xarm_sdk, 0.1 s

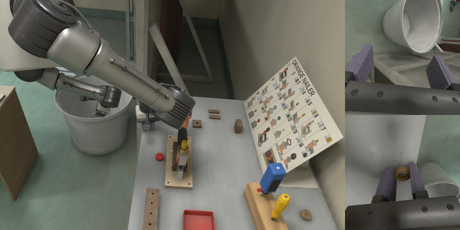R 330 9 23, 0 0 -100, -99 10 0, 26. L 161 236 -11, -25 65 -72, 38 75 54, 94. Base. Camera 93 -829 891, 28 68 -67, 95 -31 8
right.set_servo_cartesian([330.0, 8.7, 23.1, -179.9, 0.0, -95.8])
right.set_gripper_position(235)
left.set_servo_cartesian([160.6, 236.3, -10.9, 143.0, -25.4, 171.2])
left.set_gripper_position(850)
base.move(0.0, 0.0, 0.0)

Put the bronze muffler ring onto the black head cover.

right.set_servo_cartesian([337.9, 1.9, 63.1, -179.9, 0.0, -101.3])
right.set_gripper_position(0)
left.set_servo_cartesian([161.3, 235.8, -10.9, 143.1, -25.3, 171.2])
base.move(-0.1, 0.0, 0.0)
